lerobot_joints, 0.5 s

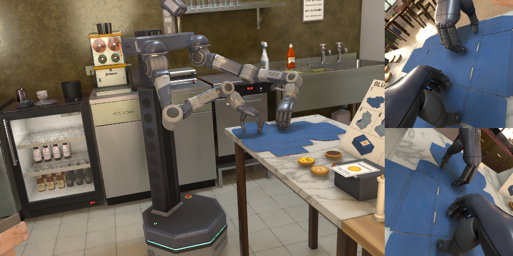R joints 34 45 -81 100 25 -73 36, 490 -35 840, 0 0 -100, 93 38 0, 53, tips 15 13 124, 21 81 125, 4 81 125, -12 81 122, -28 84 109. L joints 11 70 -62 30 93 -80 -84, 612 71 840, 0 0 -100, 9 100 0, 53, tips 15 -13 124, 21 -81 126, 4 -81 125, -12 -81 122, -27 -83 109. Torso joints 557. Base. Camera 1131 -1536 1335, -53 80 -28, 85 53 -8
{"right_j1.pos": 33.5, "right_j2.pos": 45.2, "right_j3.pos": -80.8, "right_j4.pos": 100.3, "right_j5.pos": 24.9, "right_j6.pos": -73.2, "right_j7.pos": 35.7, "right_grip.pos": 55, "right_thumb_x.pos": 15.0, "right_thumb_y.pos": 13.2, "right_thumb_z.pos": 124.4, "right_index_x.pos": 20.9, "right_index_y.pos": 80.8, "right_index_z.pos": 125.4, "right_middle_x.pos": 4.2, "right_middle_y.pos": 81.1, "right_middle_z.pos": 125.4, "right_ring_x.pos": -12.3, "right_ring_y.pos": 81.4, "right_ring_z.pos": 121.7, "right_little_x.pos": -27.8, "right_little_y.pos": 83.6, "right_little_z.pos": 109.3, "left_j1.pos": 10.7, "left_j2.pos": 69.6, "left_j3.pos": -62.4, "left_j4.pos": 29.9, "left_j5.pos": 93.2, "left_j6.pos": -79.7, "left_j7.pos": -84.3, "left_grip.pos": 55, "left_thumb_x.pos": 15.2, "left_thumb_y.pos": -12.8, "left_thumb_z.pos": 124.3, "left_index_x.pos": 20.8, "left_index_y.pos": -80.7, "left_index_z.pos": 125.6, "left_middle_x.pos": 4.2, "left_middle_y.pos": -81.0, "left_middle_z.pos": 125.4, "left_ring_x.pos": -12.3, "left_ring_y.pos": -81.3, "left_ring_z.pos": 121.6, "left_little_x.pos": -27.2, "left_little_y.pos": -83.3, "left_little_z.pos": 109.1, "t1.pos": 557.3, "forward.pos": 0.0, "left.pos": 0.0, "turn_left.pos": 0.0}

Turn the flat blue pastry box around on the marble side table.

{"right_j1.pos": 33.8, "right_j2.pos": 44.0, "right_j3.pos": -81.5, "right_j4.pos": 98.6, "right_j5.pos": 24.0, "right_j6.pos": -71.3, "right_j7.pos": 35.2, "right_grip.pos": 55, "right_thumb_x.pos": 15.2, "right_thumb_y.pos": 13.0, "right_thumb_z.pos": 124.4, "right_index_x.pos": 20.9, "right_index_y.pos": 80.3, "right_index_z.pos": 125.4, "right_middle_x.pos": 4.2, "right_middle_y.pos": 80.6, "right_middle_z.pos": 125.4, "right_ring_x.pos": -12.4, "right_ring_y.pos": 81.7, "right_ring_z.pos": 121.7, "right_little_x.pos": -27.8, "right_little_y.pos": 83.0, "right_little_z.pos": 109.1, "left_j1.pos": 9.3, "left_j2.pos": 69.3, "left_j3.pos": -61.9, "left_j4.pos": 26.6, "left_j5.pos": 93.1, "left_j6.pos": -79.0, "left_j7.pos": -86.7, "left_grip.pos": 55, "left_thumb_x.pos": 15.2, "left_thumb_y.pos": -13.5, "left_thumb_z.pos": 124.4, "left_index_x.pos": 20.9, "left_index_y.pos": -80.5, "left_index_z.pos": 125.6, "left_middle_x.pos": 4.2, "left_middle_y.pos": -80.8, "left_middle_z.pos": 125.4, "left_ring_x.pos": -12.3, "left_ring_y.pos": -81.1, "left_ring_z.pos": 121.6, "left_little_x.pos": -27.2, "left_little_y.pos": -83.4, "left_little_z.pos": 109.1, "t1.pos": 556.8, "forward.pos": 0.0, "left.pos": 0.0, "turn_left.pos": 0.0}
